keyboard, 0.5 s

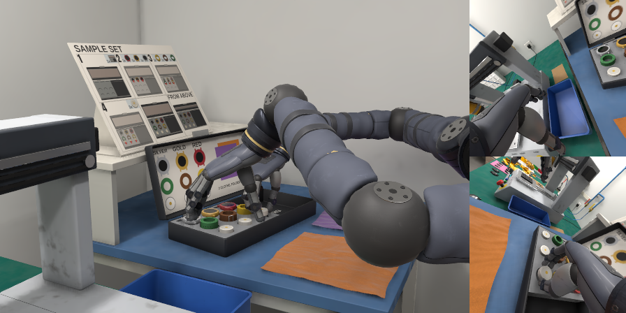R 67 367 1158, -6 100 -8, -81 -9 -57, 24, tips 14 26 124, 23 64 125, 6 67 125, -10 43 56, -22 42 51. L -14 277 842, 0 100 0, 97 0 -23, 96, tips 15 12 123, 21 -106 124, 4 -106 125, -13 -107 122, -28 -104 102. Base. Camera 432, 0 20 98, 100 0 0

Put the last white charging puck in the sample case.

R> a1 f4 x15
